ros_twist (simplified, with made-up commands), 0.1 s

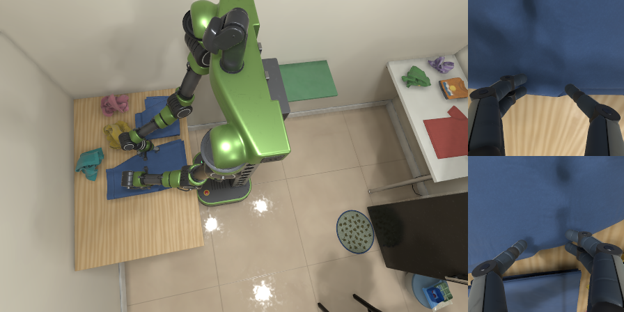R 462 -78 47, 4 0 -100, 100 1 4, 60, tips 0 -39 146, 12 38 146, -12 38 146. L 461 123 47, 4 0 -100, -100 -1 -4, 60, tips 0 39 146, 12 -38 147, -12 -38 147. Base. Camera 157 434 1524, -13 -27 -95, -98 17 9

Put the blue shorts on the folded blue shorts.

right_twist: {linear: {x: -0.001, y: 0.004, z: -0.072}, angular: {x: -0.01, y: 0.06, z: 0.00}}
right_gripper: {position: 0.060}
right_thumb: {thumb_x: 0.000, thumb_y: 0.000, thumb_z: 0.000}
right_index: {index_x: 0.000, index_y: 0.000, index_z: 0.000}
right_middle: {middle_x: 0.000, middle_y: 0.000, middle_z: 0.000}
left_twist: {linear: {x: -0.005, y: -0.004, z: -0.072}, angular: {x: -0.03, y: 0.02, z: 0.01}}
left_gripper: {position: 0.060}
left_thumb: {thumb_x: 0.000, thumb_y: 0.000, thumb_z: 0.000}
left_index: {index_x: 0.000, index_y: 0.000, index_z: 0.000}
left_middle: {middle_x: 0.000, middle_y: 0.000, middle_z: 0.000}
cmd_vel: {linear: {x: 0.000, y: 0.000}, angular: {z: 0.00}}
